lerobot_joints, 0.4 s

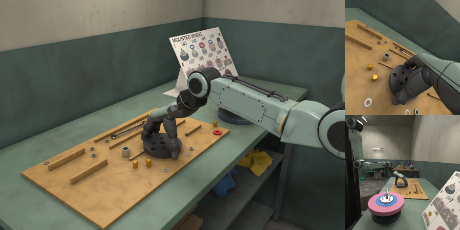R joints -12 -2 100 1 -60 5, 559 129 31, 1 7 -100, 99 14 2, 114, tips 16 6 151, 29 139 143, 5 140 149, -19 135 142. Torso joints 789. Base. Camera -116 556 493, 75 -52 -41, -57 -83 0
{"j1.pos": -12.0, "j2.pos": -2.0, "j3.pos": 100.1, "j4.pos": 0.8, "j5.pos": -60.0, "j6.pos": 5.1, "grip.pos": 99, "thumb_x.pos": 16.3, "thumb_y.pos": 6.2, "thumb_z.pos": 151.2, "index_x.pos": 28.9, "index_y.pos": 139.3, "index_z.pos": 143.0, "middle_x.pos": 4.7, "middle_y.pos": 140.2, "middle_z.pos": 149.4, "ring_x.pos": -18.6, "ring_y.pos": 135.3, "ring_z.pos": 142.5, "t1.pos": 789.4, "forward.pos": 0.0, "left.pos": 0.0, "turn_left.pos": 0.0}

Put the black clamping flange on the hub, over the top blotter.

{"j1.pos": -12.1, "j2.pos": -2.1, "j3.pos": 100.0, "j4.pos": 0.7, "j5.pos": -59.9, "j6.pos": 5.2, "grip.pos": 84, "thumb_x.pos": 11.7, "thumb_y.pos": 37.9, "thumb_z.pos": 151.1, "index_x.pos": 34.5, "index_y.pos": 125.7, "index_z.pos": 148.9, "middle_x.pos": -4.4, "middle_y.pos": 121.3, "middle_z.pos": 153.2, "ring_x.pos": -17.4, "ring_y.pos": 120.4, "ring_z.pos": 146.4, "t1.pos": 789.2, "forward.pos": -0.2, "left.pos": 0.0, "turn_left.pos": 0.0}
